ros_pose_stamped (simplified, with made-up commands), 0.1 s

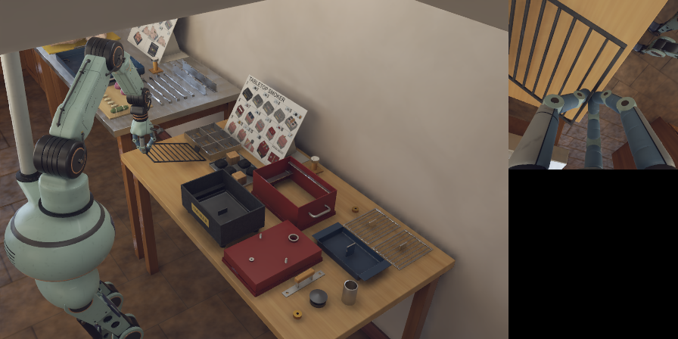R 402 350 103, -1 0 -100, -100 1 1, 1, tips 0 -13 147, 5 4 146, -5 4 146. Base. Camera -318 -1377 1301, 49 65 -58, 81 -59 2
pose: {position: {x: 0.4025, y: 0.3496, z: 0.1028}, orientation: {x: 0.704, y: -0.710, z: -0.003, w: 0.004}}
gripper: {position: 0.0011}
thumb: {thumb_x: 0.0000, thumb_y: -0.0133, thumb_z: 0.1470}
index: {index_x: 0.0046, index_y: 0.0039, index_z: 0.1456}
middle: {middle_x: -0.0050, middle_y: 0.0039, middle_z: 0.1456}
base: {forward: 0.0000, left: 0.0000, turn_left: 0.000}

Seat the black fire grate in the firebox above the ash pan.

pose: {position: {x: 0.4128, y: 0.3501, z: 0.1308}, orientation: {x: 0.704, y: -0.710, z: 0.000, w: 0.001}}
gripper: {position: 0.0331}
thumb: {thumb_x: 0.0000, thumb_y: 0.0148, thumb_z: 0.1283}
index: {index_x: -0.0257, index_y: -0.0148, index_z: 0.1168}
middle: {middle_x: 0.0253, middle_y: -0.0148, middle_z: 0.1169}
